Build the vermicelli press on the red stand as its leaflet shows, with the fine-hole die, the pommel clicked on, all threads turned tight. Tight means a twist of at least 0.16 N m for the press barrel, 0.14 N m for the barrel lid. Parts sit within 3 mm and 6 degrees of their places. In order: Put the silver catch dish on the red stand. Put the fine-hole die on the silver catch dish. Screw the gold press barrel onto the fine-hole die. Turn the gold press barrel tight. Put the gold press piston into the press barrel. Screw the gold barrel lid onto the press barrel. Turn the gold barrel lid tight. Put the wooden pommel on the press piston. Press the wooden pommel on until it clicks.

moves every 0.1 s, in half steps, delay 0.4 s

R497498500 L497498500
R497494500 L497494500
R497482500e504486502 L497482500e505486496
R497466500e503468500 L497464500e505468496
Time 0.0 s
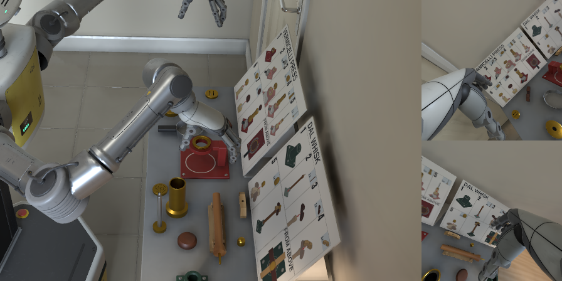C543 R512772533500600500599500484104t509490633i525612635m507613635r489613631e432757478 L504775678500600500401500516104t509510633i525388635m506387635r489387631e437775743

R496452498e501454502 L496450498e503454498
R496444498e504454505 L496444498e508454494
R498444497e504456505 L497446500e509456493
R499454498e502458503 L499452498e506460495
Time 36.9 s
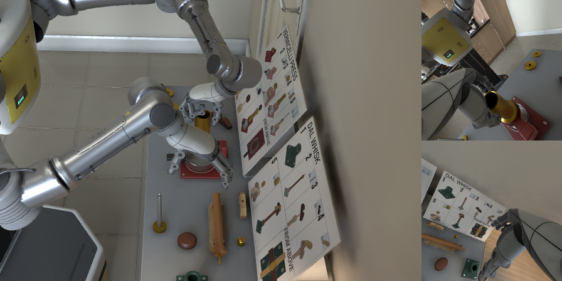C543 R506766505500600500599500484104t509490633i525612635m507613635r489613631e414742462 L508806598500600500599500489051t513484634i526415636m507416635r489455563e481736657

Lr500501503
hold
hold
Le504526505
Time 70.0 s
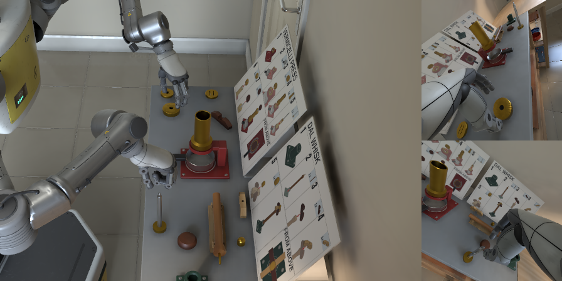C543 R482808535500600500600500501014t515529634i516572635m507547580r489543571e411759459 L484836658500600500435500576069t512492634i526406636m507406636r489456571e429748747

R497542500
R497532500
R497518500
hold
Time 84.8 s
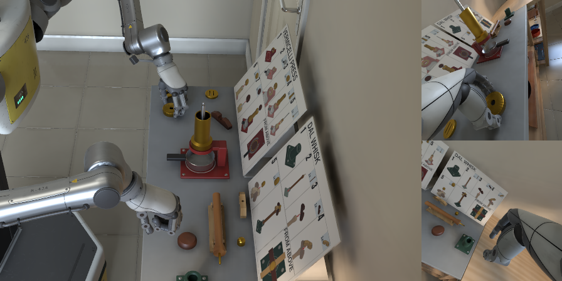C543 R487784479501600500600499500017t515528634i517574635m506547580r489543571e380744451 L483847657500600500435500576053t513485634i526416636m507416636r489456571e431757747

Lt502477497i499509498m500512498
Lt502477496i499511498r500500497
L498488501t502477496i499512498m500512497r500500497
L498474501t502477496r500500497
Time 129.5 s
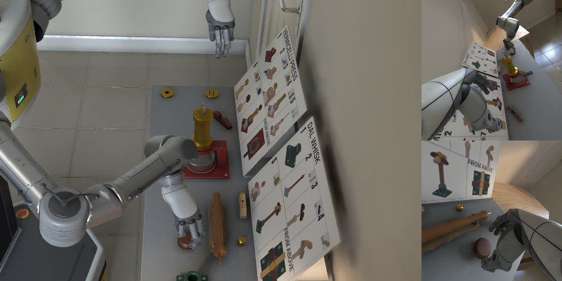C543 R501841523500600500551500414064t512511634i526591636m507591635r489543571e434778479 L517783656500600500465500594068t512491634i525407635m506407635r489456571e441721733

hold
hold
hold
Rt501504500i500497500m500497500
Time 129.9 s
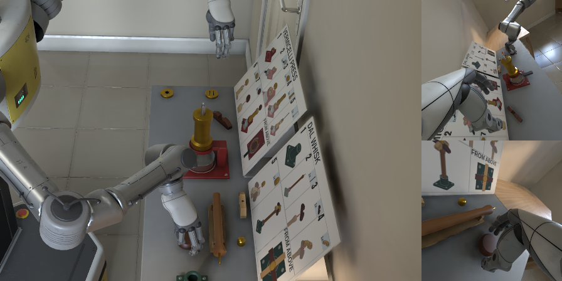C543 R501847523500600500551500414064t512511634i526591636m507591635r489543571e433780479 L517783656500600500465500594068t512491634i525407635m506407635r489456571e441721733

Rt501505500i500495500m500495500
Rt501505500m500495500
Rt501504500i500495500m500495500
Rt501504500i500495500m500495500
Rt501504500i500495500m500495500
Rt501504500i500495500m500495500
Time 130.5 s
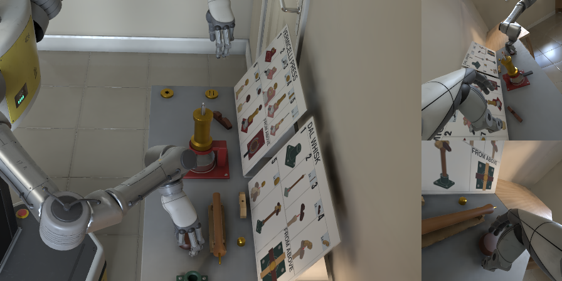C543 R501847523500600500551500414057t513514634i526587636m507588635r489543571e433780479 L517783656500600500465500594068t512491634i525407635m506407635r489456571e441721733

Rt500499500i500494500m500495500
Rt500504499i500497499m500498499
Rt501515498i499494499m500495498r500500497
Rt502526495i499491498m500492497
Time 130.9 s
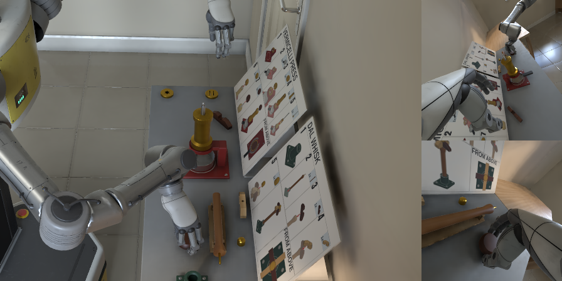C543 R501847523500600500551500414048t513518634i526582636m507582635r489543571e433780479 L517783656500600500465500594068t512491634i525407635m506407635r489456571e441721733

Rt502527494i499489498m500490497r500500497
R497490500t502526494i499486497m499487497r500500497
R497474500t502525494r500500497
R499462498t502525494r500500497 L497496500
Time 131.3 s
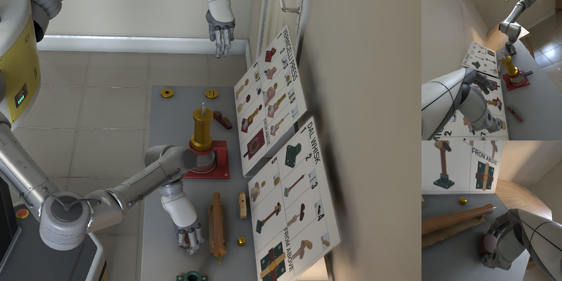C543 R501847523500600500551500414045t513519634i526580635m507580635r489543570e433780479 L517783656500600500465500594068t512491634i525407635m506407635r489456571e441721733

R499460498t502526494r500501497
R497470500t502526494r500501497
R497484500t502526494r500501497
Rt502526494r500501497
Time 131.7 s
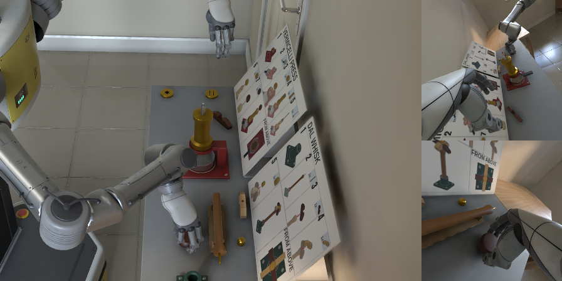C543 R501844523500600500551500414043t514520634i526580635m506579635r489543566e434778479 L517783656500600500465500594068t512491634i525407635m506407635r489456571e441721733

Rt502526494
Rt502526494r500501499
R499490506t502526494r500502499
R501472517t502526494e517478512
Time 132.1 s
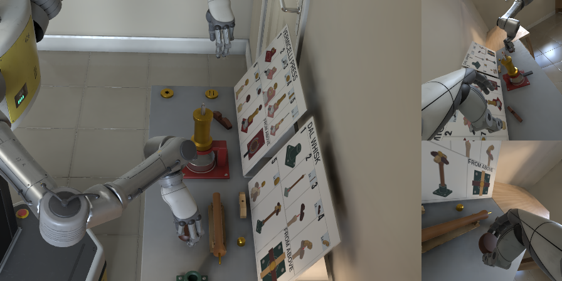C543 R501839523500600500551500414043t514520634i526580635m506579635r489545562e434776478 L517783656500600500465500594068t512491634i525407635m506407635r489456571e441721733

R500450533t502526494i498486497e528454516
R503430546t502526494e538430526 Le505496493
R503418556503500500500t501526494e540414532
R504408560t501526494m501488496e541410539
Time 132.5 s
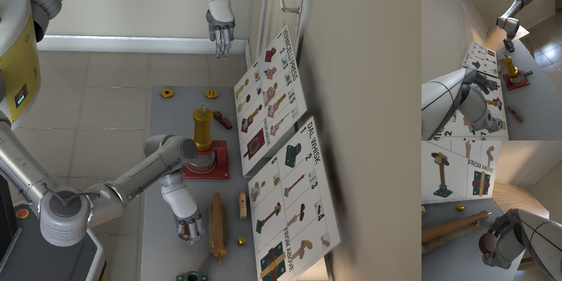C543 R501837525500600500551500414043t514520634i526580635m506579635r489547560e435774479 L517783655500600500465500594068t512491634i525407635m506407635r489456571e441721733

R504408560t501526494e536404546
R504408560t501526494e532396551
R504408560t501526494e527398557 L497498500
R504406560t501526494e521404560
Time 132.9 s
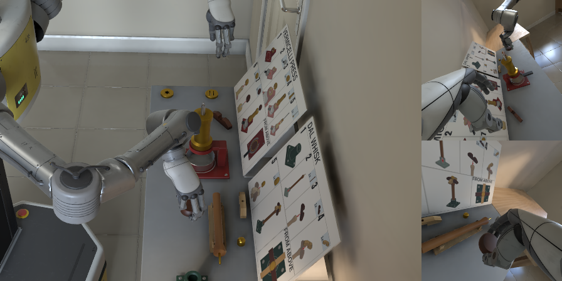C543 R502821536501600501551501414043t514520634i526580635m506579635r489547560e443757485 L517783656500600500465500594068t512491634i525407635m506407635r489456571e441720732

R504408560t501526494e514412557
R504408560t501526494e510418558
R503410559502500499500t501526494e503418559
R504410560t501526494e501424563
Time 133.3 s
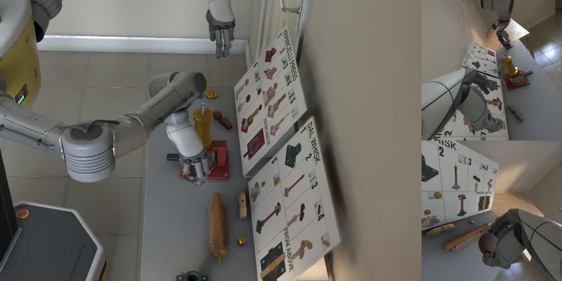C543 R504799551500600501551501414043t514520634i526580635m507579635r489547560e448736496 L517783656500600500465500594068t512491634i525407635m506407635r489456571e441720732

R505420568t501526494e503432572
R506436582503498500500t501526494e510452581
R507464593t501526494e519480586
R508492601t501526494e526500594
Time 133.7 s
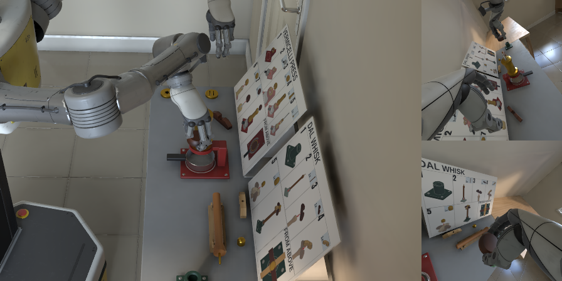C543 R505783562501600502550501414043t514520634i526580635m507579635r489547560e449718509 L517783656500600500465500594068t512491634i525407635m506407635r489456571e441720732

R507518596t501526494e521500598
R505538585502500499500t501526494e519510589
R502542567t502526494
R502536544t502526494
